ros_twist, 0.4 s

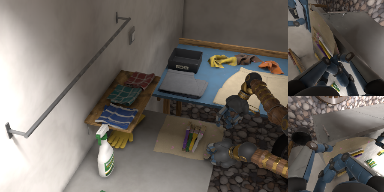R 348 -285 960, 36 33 -87, 70 52 49, 45, tips 0 -28 175, -26 0 109, 0 37 178, 16 0 140. L 374 -60 959, 54 -50 -68, -78 1 -63, 0, tips 0 1 172, -27 0 110, 0 -13 180, 15 0 140. Base. Camera 279 1205 2206, 27 -76 -59, -95 -32 -1

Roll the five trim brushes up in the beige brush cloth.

right_twist: {linear: {x: -0.027, y: 0.012, z: -0.012}, angular: {x: 0.34, y: -0.17, z: -0.37}}
right_gripper: {position: 0.045}
right_thumb: {thumb_x: 0.000, thumb_y: 0.000, thumb_z: 0.000}
right_index: {index_x: 0.000, index_y: 0.000, index_z: 0.000}
right_middle: {middle_x: 0.000, middle_y: 0.000, middle_z: 0.000}
right_ring: {ring_x: 0.000, ring_y: 0.000, ring_z: 0.000}
left_twist: {linear: {x: 0.000, y: 0.000, z: 0.000}, angular: {x: 0.00, y: 0.00, z: 0.00}}
left_gripper: {position: 0.000}
left_thumb: {thumb_x: 0.000, thumb_y: 0.000, thumb_z: 0.000}
left_index: {index_x: 0.000, index_y: 0.000, index_z: 0.000}
left_middle: {middle_x: 0.000, middle_y: 0.000, middle_z: 0.000}
left_ring: {ring_x: 0.000, ring_y: 0.000, ring_z: 0.000}
cmd_vel: {linear: {x: 0.000, y: 0.000}, angular: {z: 0.000}}
